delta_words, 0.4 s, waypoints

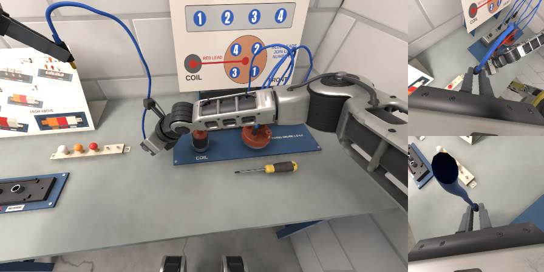R -179 420 311, -64 75 18, 39 11 91, 14. L -264 129 305, 46 79 40, 68 -3 -74, 14. Base. Head 0 50. Camera 1294, 0 77 64, 100 0 0

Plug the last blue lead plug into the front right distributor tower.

R right 101 up 85 near 35 tipaway 1 ccw 7 tipright 1 close 14 L right 123 down 57 away 65 tipaway 1 cw 9 close 14 B500500500 E500499
